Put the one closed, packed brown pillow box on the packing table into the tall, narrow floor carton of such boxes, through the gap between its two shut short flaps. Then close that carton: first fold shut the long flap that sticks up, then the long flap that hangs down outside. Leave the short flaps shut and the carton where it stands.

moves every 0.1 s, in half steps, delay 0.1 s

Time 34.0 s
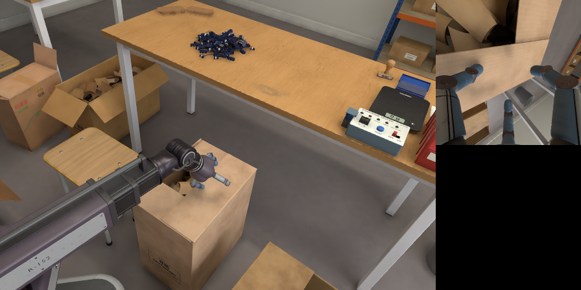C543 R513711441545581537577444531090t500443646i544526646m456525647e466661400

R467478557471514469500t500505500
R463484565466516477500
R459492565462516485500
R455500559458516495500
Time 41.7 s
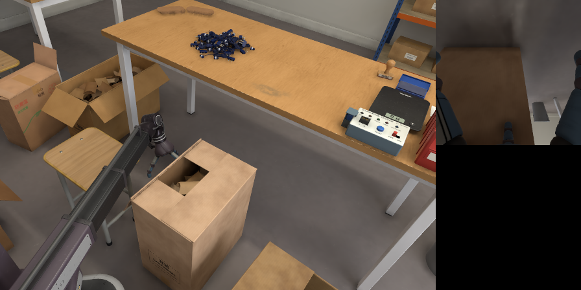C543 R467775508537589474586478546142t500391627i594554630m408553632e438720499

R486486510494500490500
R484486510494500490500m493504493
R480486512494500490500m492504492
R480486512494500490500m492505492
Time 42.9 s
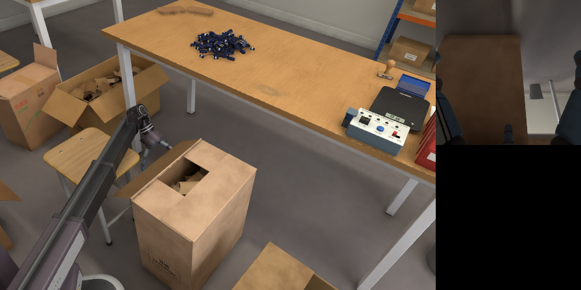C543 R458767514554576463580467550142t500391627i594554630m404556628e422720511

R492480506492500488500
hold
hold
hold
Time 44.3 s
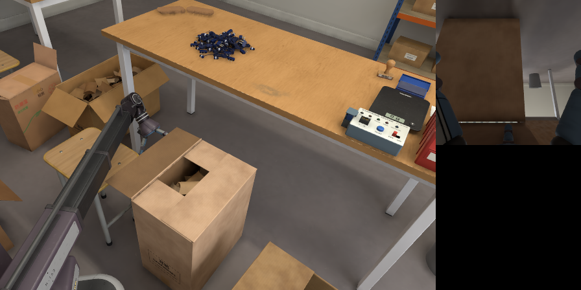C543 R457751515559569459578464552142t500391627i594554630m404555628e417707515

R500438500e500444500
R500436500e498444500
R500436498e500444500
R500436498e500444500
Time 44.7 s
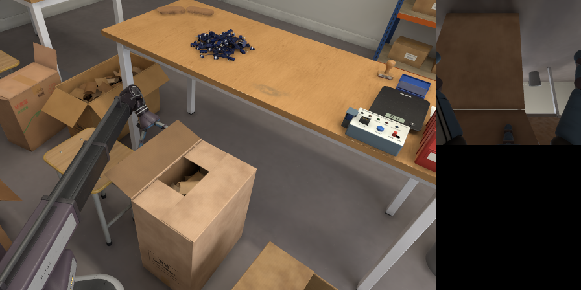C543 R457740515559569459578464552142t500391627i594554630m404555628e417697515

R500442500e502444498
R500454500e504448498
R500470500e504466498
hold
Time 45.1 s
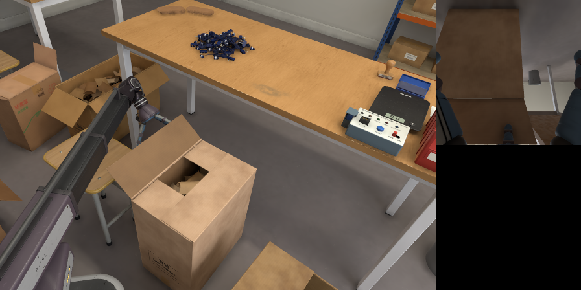C543 R457731514559570459578464551142t500391627i594554630m404555628e418688515

R500498500m499501499
hold
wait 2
R522492486496500496500t500504504i496498503m504498503
R545484469494500490500t500505505m506497504
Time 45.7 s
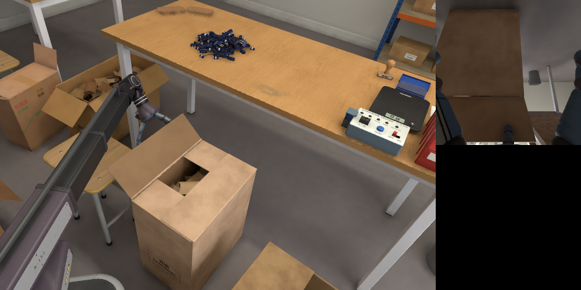C543 R457729514558571460578465551142t500391627i594554630m404556628e418686514

R569480453492500488500t500505504
R579482444494500490500t500501501i497498502
R587486442496500492500t500501501i499499501m501499501
R587492440
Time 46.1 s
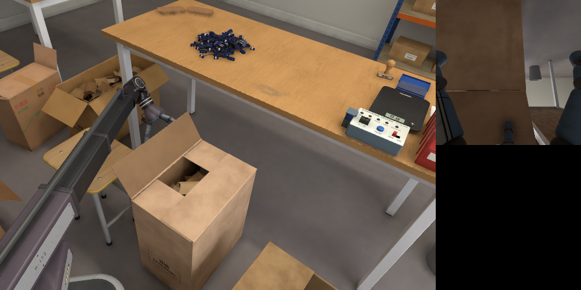C543 R465727509562566458576463552142t500396632i590552633m410552632e424686510

R587502440500500502500
R583514442504500508500t500501500
R579528446510500516500
R569536453514500520500
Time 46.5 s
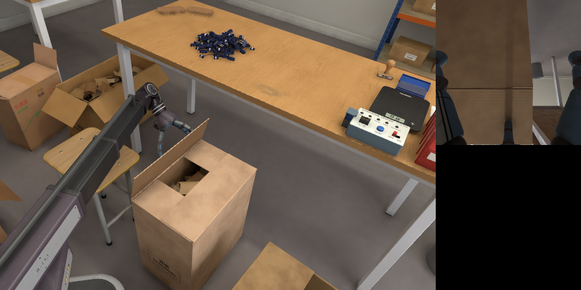C543 R482726498562566457576462553142t500397632i589552633m410552633e437686500

R555542463516500524500
R537542473519500526500
R522538486516500524500
R508532494514500522500
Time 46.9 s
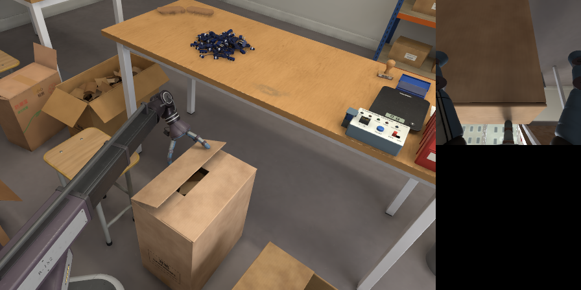C543 R492733491553577463581468549142t500397632i589552633m410552633e451686490

R504520498510500514500
R500512500
R500504500i500500499
hold
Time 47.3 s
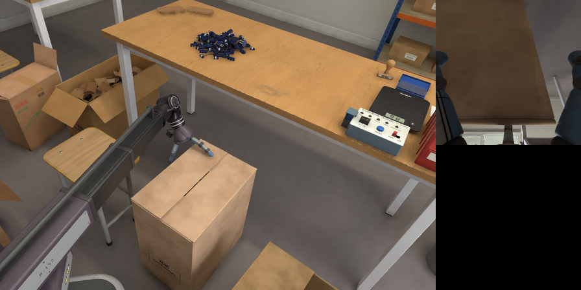C543 R492737490545584469584472547142t500397632i589552633m410552633e456686486

hold
R498488502494500492500m501499500
R494474504488500484500
R476458516481500474500m500500499
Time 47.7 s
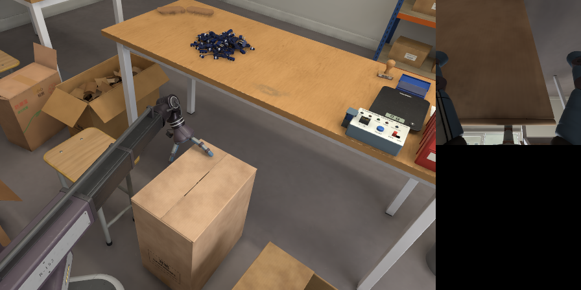C543 R492736490547582468583471548142t500397632i588551634m411551633e455686486

R455450529479500470500m499501499
R431452547481500472500
R417460558486500476500
R417472558490500484500
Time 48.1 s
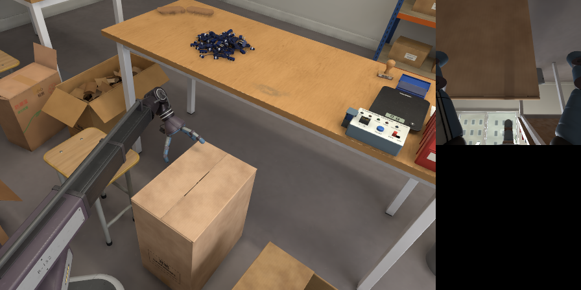C543 R485728495559570459578464551142t500397632i588551634m412551634e444686495

R429482547494500490500
R455490531
R478496514498500498500
hold
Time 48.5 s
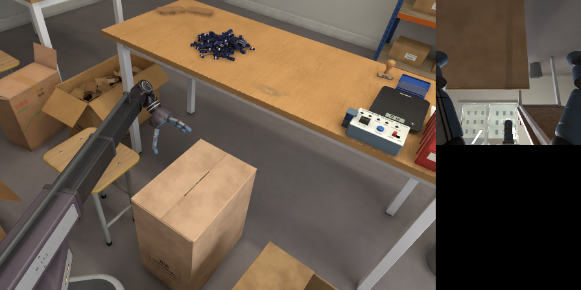C543 R474725503563564457576461553142t500397632i588551634m412551634e430686505

hold
hold
hold
hold
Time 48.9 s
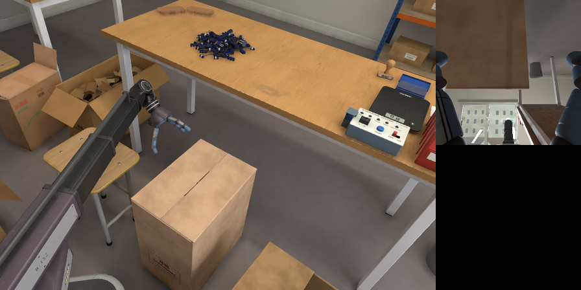C543 R473725503563564456576462553142t500397632i588551634m412551634e430686506

hold
hold
hold
hold
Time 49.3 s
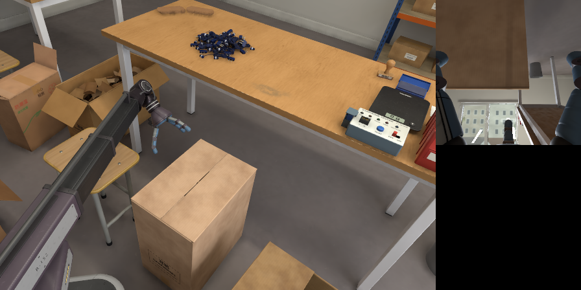C543 R473725503563564456576462553142t500397632i588551634m412551634e430686506

done
